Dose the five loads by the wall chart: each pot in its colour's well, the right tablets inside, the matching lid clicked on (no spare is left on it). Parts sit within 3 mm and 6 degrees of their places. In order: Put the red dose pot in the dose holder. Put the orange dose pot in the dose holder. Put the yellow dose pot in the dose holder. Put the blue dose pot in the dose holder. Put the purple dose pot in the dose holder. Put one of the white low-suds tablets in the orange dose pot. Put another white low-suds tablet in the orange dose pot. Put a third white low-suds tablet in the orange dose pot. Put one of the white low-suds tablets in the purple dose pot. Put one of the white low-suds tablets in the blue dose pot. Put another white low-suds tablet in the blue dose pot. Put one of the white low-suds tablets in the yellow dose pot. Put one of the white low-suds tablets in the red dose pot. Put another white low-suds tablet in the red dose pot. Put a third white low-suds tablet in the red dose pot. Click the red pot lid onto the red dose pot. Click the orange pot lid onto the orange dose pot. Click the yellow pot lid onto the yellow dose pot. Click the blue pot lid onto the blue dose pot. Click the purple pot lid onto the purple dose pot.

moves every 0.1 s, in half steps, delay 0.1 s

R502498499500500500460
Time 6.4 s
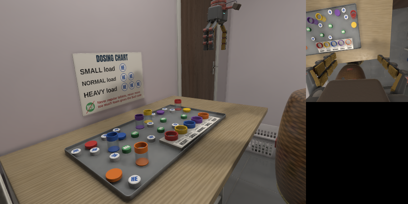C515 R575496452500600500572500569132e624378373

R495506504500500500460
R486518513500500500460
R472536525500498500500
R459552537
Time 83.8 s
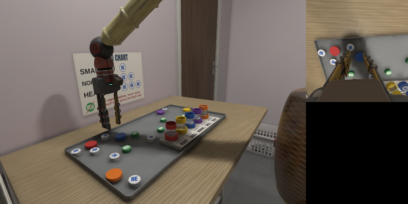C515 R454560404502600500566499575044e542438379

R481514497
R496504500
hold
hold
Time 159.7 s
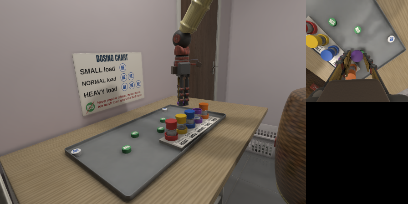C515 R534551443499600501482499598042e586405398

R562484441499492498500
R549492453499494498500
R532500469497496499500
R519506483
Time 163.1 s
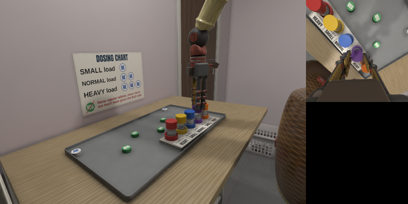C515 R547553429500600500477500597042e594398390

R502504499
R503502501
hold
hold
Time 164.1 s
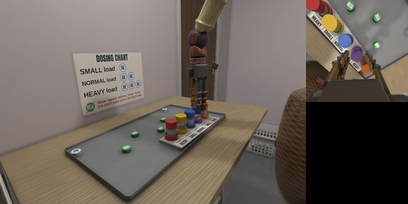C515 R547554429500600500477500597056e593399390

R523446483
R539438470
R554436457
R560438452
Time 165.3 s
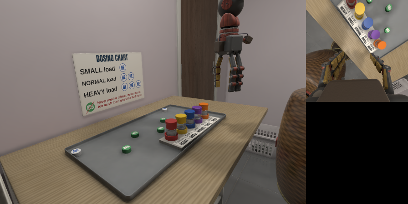C515 R570530410500600500477500597090e622382366

hold
hold
hold
hold
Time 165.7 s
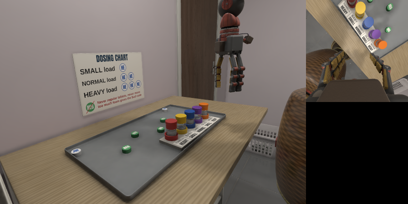C515 R570530410500600500477500597090e622382366

hold
hold
hold
hold
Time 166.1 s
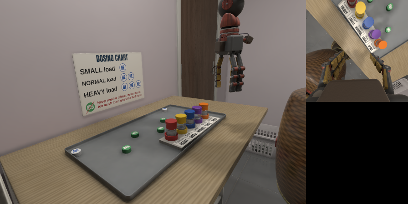C515 R570530410500600500477500597090e622382366

hold
hold
hold
hold
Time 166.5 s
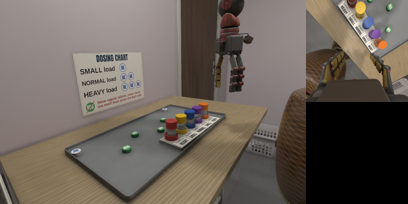C515 R570530410500600500477500597090e622382366

done
